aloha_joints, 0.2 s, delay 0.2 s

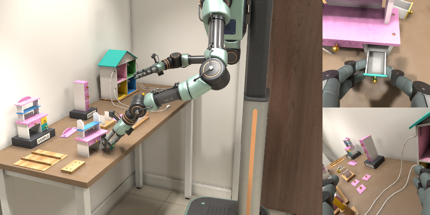R joints -10 15 97 86 -41 29, 528 -169 176, 73 64 -26, 57 -77 -28, 126, tips 0 -75 146, 12 74 147, -12 74 147. L joints -16 39 84 58 -35 61, 454 446 30, 59 -13 -80, -23 -97 -1, 30, tips 0 22 146, 12 -23 147, -12 -26 146. Torso joints 849. Base. Camera -157 1837 682, 26 -91 -31, -96 -27 -1
[-0.280, 0.675, 1.468, 1.005, -0.604, 1.068, 0.23, 0.000, 0.022, 0.146, 0.012, -0.023, 0.147, -0.012, -0.026, 0.146, -0.179, 0.261, 1.686, 1.502, -0.707, 0.503, 1.00, 0.000, -0.075, 0.146, 0.012, 0.074, 0.147, -0.012, 0.074, 0.147, 0.849, 0.000, 0.000, 0.000]

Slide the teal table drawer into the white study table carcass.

[-0.240, 0.651, 1.447, 0.983, -0.627, 1.064, 0.11, 0.000, 0.015, 0.144, 0.012, -0.016, 0.145, -0.012, -0.020, 0.145, -0.181, 0.261, 1.688, 1.502, -0.707, 0.503, 1.00, 0.000, -0.075, 0.146, 0.012, 0.074, 0.147, -0.012, 0.074, 0.147, 0.849, 0.000, 0.000, 0.000]
